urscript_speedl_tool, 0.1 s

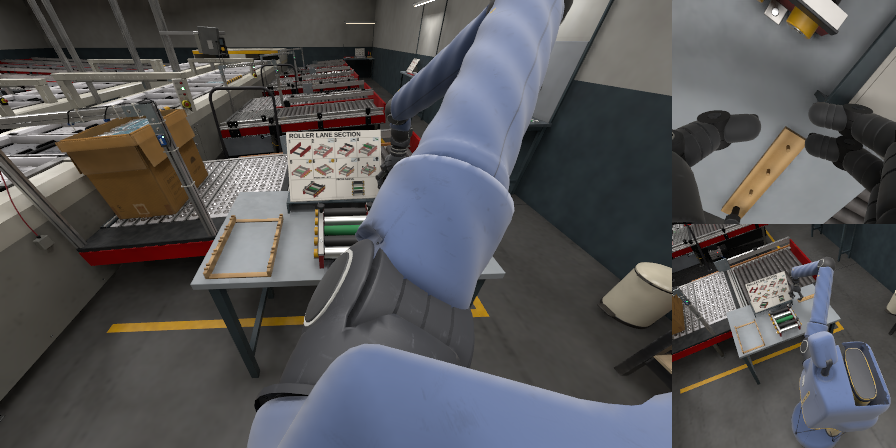R 239 536 923, -1 100 -2, -55 1 83, 39, tips 0 -31 159, 15 30 160, -15 30 160. Base. Head -74 37. Camera 653, 0 60 80, 100 0 0

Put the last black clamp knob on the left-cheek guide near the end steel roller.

speedl(in_tool([-0.263, -0.083, 0.011, 0.00, -0.03, 0.14]), a=5)
rq_move(190)
set_thumb([0.000, 0.000, 0.000])
set_index([0.000, 0.000, 0.000])
set_middle([0.000, 0.000, 0.000])
set_base([0.000, 0.000, 0.00])
set_head([0.00, 0.00])
